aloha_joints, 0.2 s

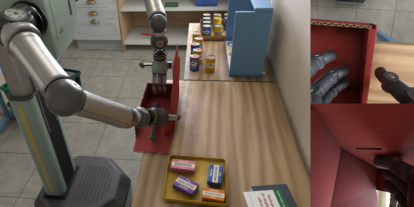R joints 73 48 -123 100 9 1 -37, 541 -77 837, 40 74 -54, -92 35 -20, 64, tips 0 -43 145, 23 25 143, 0 39 147, -23 39 147. L joints 96 24 -121 102 -61 0 76, 484 116 866, -1 -1 -100, 3 100 -1, 38, tips 0 28 145, 23 -46 147, 0 -27 147, -23 -27 147. Torso joints 779. Base. Camera 647 -1095 1642, -13 80 -58, 99 12 -5
[1.680, 0.414, -2.111, 1.788, -1.058, 0.001, 1.318, 0.30, 0.000, 0.028, 0.145, 0.023, -0.046, 0.147, 0.000, -0.027, 0.147, -0.023, -0.027, 0.147, 1.268, 0.841, -2.151, 1.744, 0.163, 0.023, -0.645, 0.51, 0.000, -0.043, 0.145, 0.023, 0.025, 0.143, 0.000, 0.039, 0.147, -0.023, 0.039, 0.147, 0.779, 0.000, 0.000, 0.000]

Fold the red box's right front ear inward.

[1.644, 0.394, -2.144, 1.742, -1.015, -0.017, 1.295, 0.30, 0.000, 0.029, 0.145, 0.023, -0.034, 0.147, 0.000, -0.027, 0.147, -0.023, -0.027, 0.147, 1.242, 0.829, -2.158, 1.720, 0.172, 0.018, -0.654, 0.52, 0.000, -0.043, 0.145, 0.023, 0.058, 0.147, 0.000, 0.039, 0.147, -0.023, 0.039, 0.147, 0.778, 0.000, 0.000, 0.000]
